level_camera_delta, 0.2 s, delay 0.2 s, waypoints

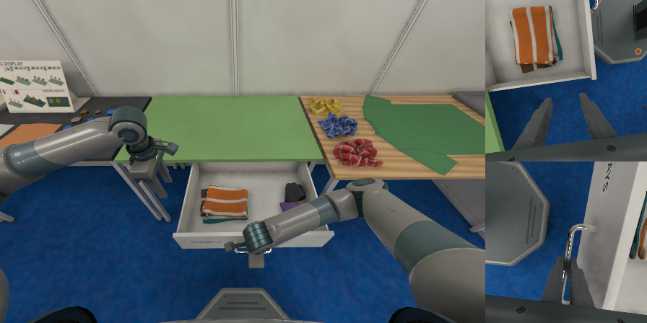R 43 770 206, 0 99 12, -2 -12 99, 10. L -262 514 342, 0 100 1, 1 1 -100, 51. Base. Head 0 48. Camera 1467, 0 75 67, 100 0 0

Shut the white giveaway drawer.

R499500526500501500497 L500500500500500500500 B501500500 E501500
